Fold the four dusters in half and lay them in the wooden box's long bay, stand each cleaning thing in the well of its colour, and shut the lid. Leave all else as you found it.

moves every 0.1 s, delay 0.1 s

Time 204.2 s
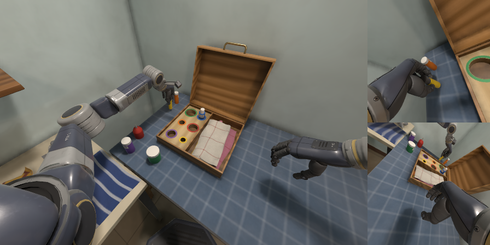C546 R575592291500600500432500573041t515519624i521575625m504575625r487575622l473578609e624569208 L479613405500600500470500405014t515468624i522438626m504439626r487445621l472442609e421571320 E511546

L501474493500501500500i499509498
L503478488t502486496
L507481479500502500500i499509497
L510484471500502500500m500506498e490494496
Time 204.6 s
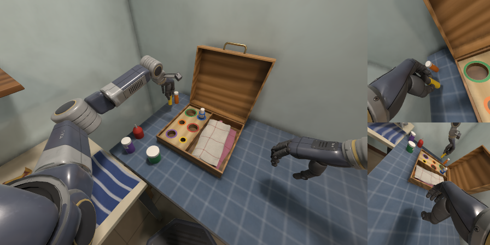C546 R575592291500600500432500573041t515519624i521575625m504575625r487575622l473578609e624569208 L481603400500600500469500405014t516468624i521438626m504439626r487445621l472442609e418567319 E511546

L511490468500502500500e489496495
L510496468500502500500e491498496
L510499468499502500500e491501495
L509499468499503500500e491500495
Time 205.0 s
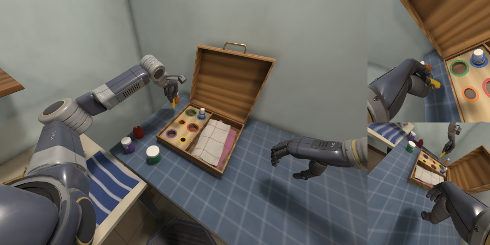C546 R575592291500600500432500573041t515519624i521575625m504575625r487575622l473578609e624568209 L485600388500600501466501406014t516468624i521438626m503439626r487445621l472442609e414566318 E511546

L509500468500503500500
L509500467500502500500
L509500466500503500500
L509500466499503500500
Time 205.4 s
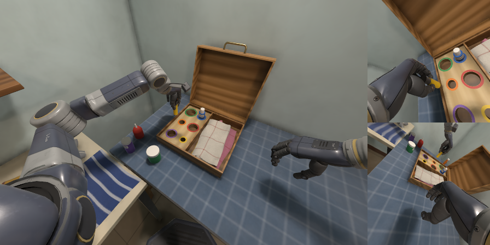C546 R575592291500600500432500573041t515519624i521575625m504575625r487575622l473578609e624568209 L490600372500600501462501408014t516468624i521438626m503439626r487445621l472442609e410567315 E511546

L509500467499502500500e497499498
L508500468500502500500e497499498
L508500468500503500500e496498498
L508501469499503500500
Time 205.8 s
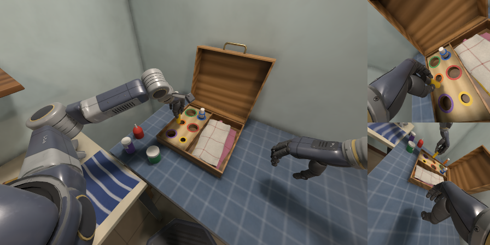C546 R575592291500600500432500573041t515519624i521575625m504575625r487575622l473578609e624568209 L494601358500600501459501409014t516468624i521438626m503439626r487445621l472442609e408567314 E511546

L507501471499502500500
L507502473500502500500
L507507477500503500500
L505512480
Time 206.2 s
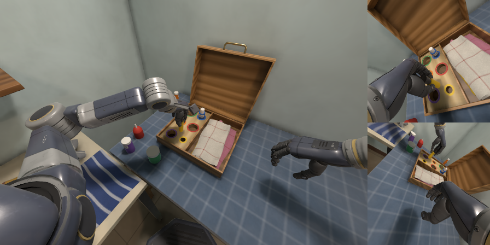C546 R575592291500600500432500573041t515519624i521575625m504575625r487575622l473578609e624568209 L497602346500600501455500411014t516468624i521438626m503439626r487445621l472442609e408568314 E511546

L503514485
L502513489500501499500
L501508494
hold
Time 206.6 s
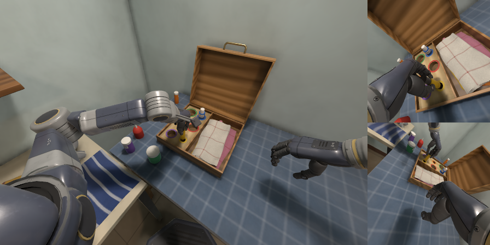C546 R575592291500600500432500573041t515519624i521575625m504575625r487575622l473578609e624568209 L498607341500600500454500411014t516468624i521438626m503439626r487445621l472442609e408571314 E511546

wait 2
L500500499
L500501498t500486496m501505497
L500502497
L500503498e500498500
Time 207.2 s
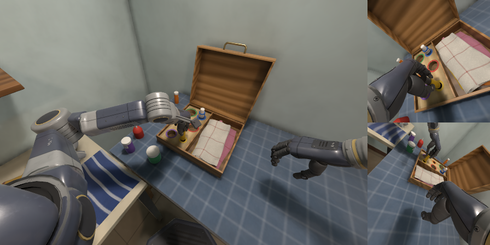C546 R575592291500600500432500573041t515519624i521575625m504575625r487575622l473578609e624568209 L499608341500600500454500411014t515468624i521438626m504439625r487445621l472442609e408572314 E511546

L499505499
L499505500
L499505499
L499505499
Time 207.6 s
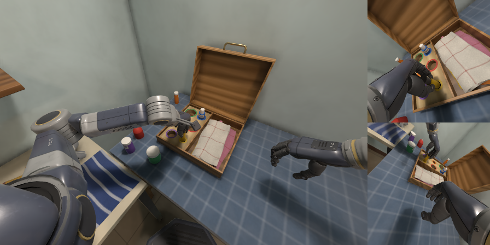C546 R575592291500600500432500573041t515519624i521575625m504575625r487575622l473578609e624569209 L499610341500600500454501411014t515468624i521438626m504439625r487445621l472442609e408572313 E511546

L500505499
L500504499
L499504499
L499505499
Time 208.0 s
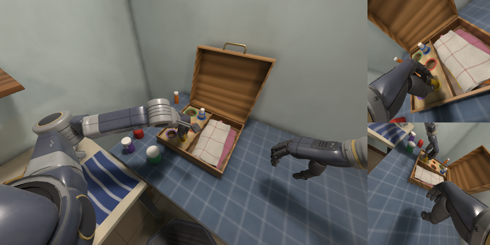C546 R575592291500600500432500573041t515519624i521575625m504575625r487575622l473578609e624569209 L499613341500600500454500411014t515468624i521438626m504439625r487445621l472442609e408573313 E511546

L499505499
L500505500
L500505500
L499505499
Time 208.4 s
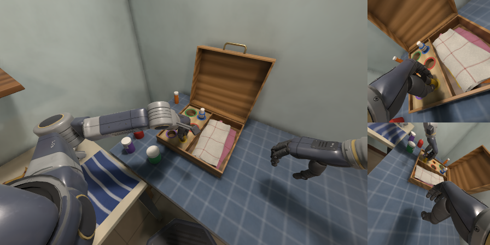C546 R575592291500600500432500573041t515519624i521575625m504575625r487575622l473578609e624569209 L499615341500600500454500411014t515468624i521438626m504439625r487445621l472442609e408575313 E511546

L499504499t502486496i499509497
L499504499
L499504499
L499500499
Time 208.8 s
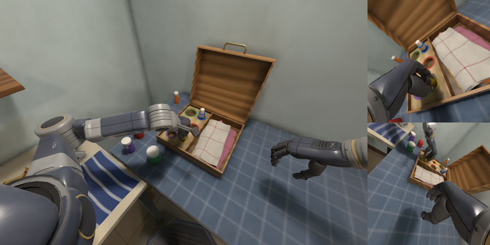C546 R575592291500600500432500573041t515519624i521575625m504575625r487575622l473578609e624569209 L499617341501600501454501411014t515468624i521439625m504439625r487445621l472442609e408576312 E511546

hold
L500500500
hold
hold
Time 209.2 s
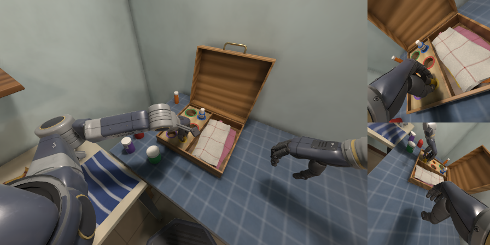C546 R575592291500600500432500573041t515519624i521575625m504575625r487575622l473578609e624569209 L499617341500600500454500411014t515468625i521439625m504439625r487445621l472442609e408576312 E511546

hold
Lm500505499
Lt501493498i500504499m500502499
Lt500501500i500499500m500500499
Lt500502500i500498500m500498500r500498500l500498500
Lt500503500i500497500m500497500r500496500l500496500
Lt500503500i500496500m500496500r500495500l500495500
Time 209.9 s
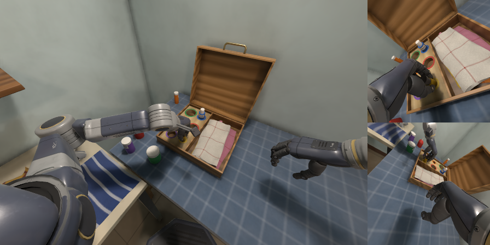C546 R575592291500600500432500573041t515519624i521575625m504575625r487575622l473578609e624569209 L499617341500600500454500411018t515470625i521437625m504438625r487444621l472442609e408576312 E511546

Lt500508500i500492500m500492500r500491500l499488500
Lt500508500i500492500m500491500r500486500l500486500
Lr500489500l500490500
Lr500492500l501494500
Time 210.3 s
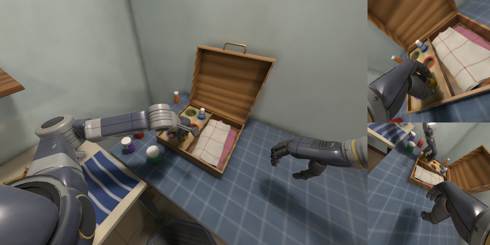C546 R575592291500600500432500573041t515519624i521575625m504575625r487575622l473578609e624569209 L499617341500600500454500411032t515477625i521430625m504430625r487434621l471430610e408576312 E511546

hold
hold
hold
hold
L499491499
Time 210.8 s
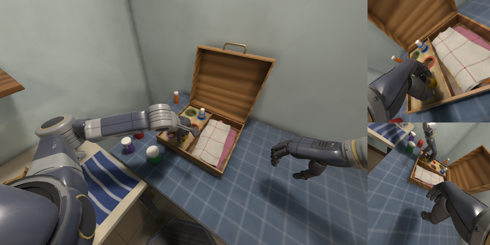C546 R575592291500600500432500573041t515519624i521575625m504575625r487575622l473578609e624569209 L499617341500600500454500411037t515480625i521427626m504427625r487426621l472424610e408576312 E511546

L499481499
L500474499
L500471499t500501500i500499500m500499501l500499500
L498476499500503500500
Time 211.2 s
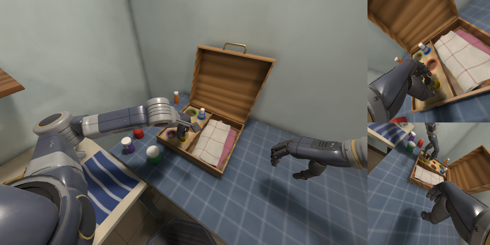C546 R575592291500600500432500573041t515519624i521575625m504575625r487575622l473578609e624569209 L499608341500600500454501411037t515480625i521427626m504427625r487426621l472424610e409572314 E511546

L494483499500506500500t500503500i500497500m500497500r500498500l500498500e491490496
L485489499500510500500t500502500
L475493498500513500500t500503500i500497500m500497500r500497500l500497500
L466495498500514500500r500497500
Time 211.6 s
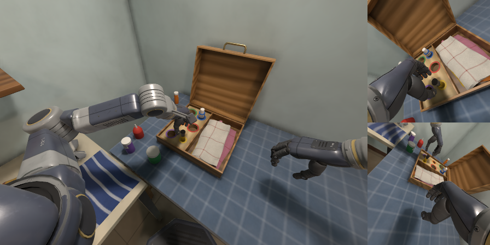C546 R575592291500600500432500573041t515519624i521575625m504575625r487575622l473578609e624569209 L496602341500600500446500416042t515482625i521425626m504424625r487425621l472423610e404569311 E511546

L460496497500514500500t500503500i500497500m500497500r500496500l500496500
L457497497500514500500t500503500e469510461
L456498496500514501500t500503500i500497500m500497500r500497500l500497500
L458499496500514501500
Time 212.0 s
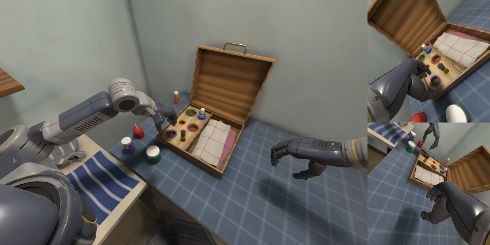C546 R575592291500600500432500573041t515519624i521575625m504575625r487575622l473578609e624569209 L477600340500600500428500431049t515485625i521421626m504421625r487420621l472418610e388575292 E511546

L460500495499514500500t500502500i500498500m500498500r500498500l500498500
L459500494499514500500
L458501492500514501500t500502500i500498500m501498500r500498500l501499500
L458502491500514501500e492507474
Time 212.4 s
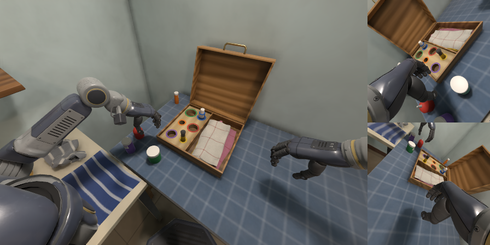C546 R575592291500600500432500573041t515519624i521575625m504575625r487575622l473578609e624569209 L461600338500600500416500445053t515487625i521419626m503419625r487418621l472416610e383580281 E511546

L459503491500514500500t501502500i500498500l500499500e494506476
L463503492500514500500m500499500e497506483
L469504493500514501500t500502500r500499500l500499500e497504487
L479507495500513501500
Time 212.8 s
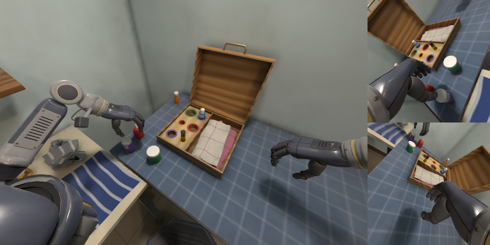C546 R575592291500600500432500573041t515519624i521575625m504575625r487575622l473578609e624569209 L442602335500600500406500466056t515489625i521417626m504417625r487417621l472415610e381584270 E511546

L490509497500510500500
L497512498500506500500m500499500
L499514499
L500509499
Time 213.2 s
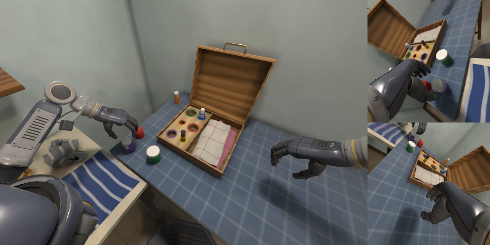C546 R575592291500600500432500573041t515519624i521575625m504575625r487575622l473578609e624569209 L438606334500600500402500479058t515490625i521417626m504417625r487416621l472414610e381587269 E511546

L500503499
hold
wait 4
L501500499
hold
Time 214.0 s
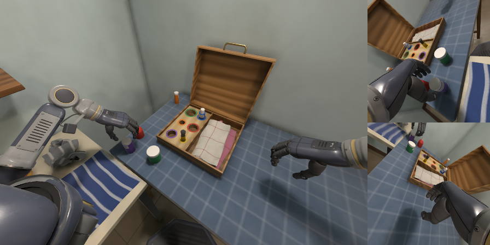C546 R575592291500600500432500573041t515519624i521575625m504575625r487575622l473578609e624569209 L438608334500600500402500478058t515490625i521417626m504416625r487416621l473414610e382587268 E511546

hold
hold
L499502499
L499506499
L500510499
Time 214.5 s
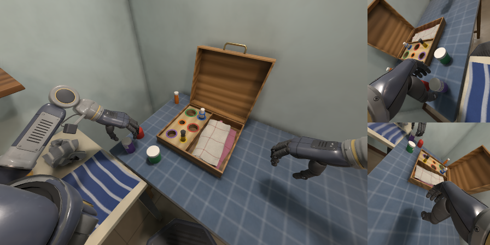C546 R575592291500600500432500573041t515519624i521575625m504575625r487575622l473578609e624569209 L438609334500600500402500478058t515490625i521417626m504416625r487416621l473414610e382588268 E511546

L500512499
L500513499
L500513498
L500510498e500503495
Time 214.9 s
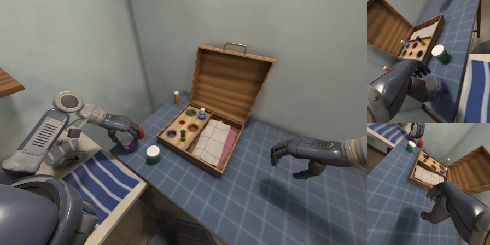C546 R575592291500600500432500573041t515519624i521575625m504575625r487575622l473578609e624569209 L438614334500600500402500478058t515490625i521417626m504416625r487416621l472414610e383591267 E511546

L500507499
hold
hold
L500500499
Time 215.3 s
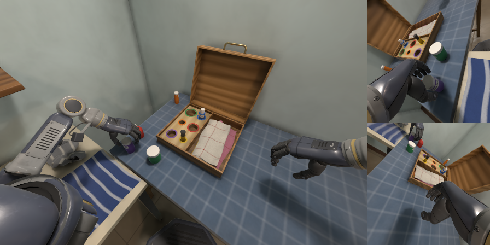C546 R575592291500600500432500573041t515519624i521575625m504575625r487575622l473578609e624569209 L438617333500600500402500478058t515490625i521417626m504416625r487416621l473414610e383592266 E511546

hold
Lt500496500i500504500m500504500r500504500l500503500
Lt500495500i500505500m500505500r500505500
Li500505500m500505500r500505500l500503500
Lt500496500i500505500m500505500r500505500l500503500
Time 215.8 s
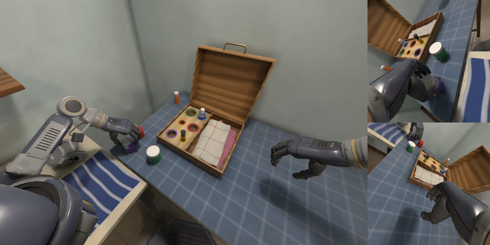C546 R575592291500600500432500573041t515519624i521575625m504575625r487575622l473578609e624569209 L438618333500600500402500478050t515486625i521422626m504421625r487421621l473418610e383592265 E511546

Lt500496500i500505500m500505500r500505500l500503500
Lt500496500i500505500m500505500r500505500l500503500
Lt500496500i500506500m500505500r500504500l500503500
Lt500496500i500506500m500505500r500504500l500503500
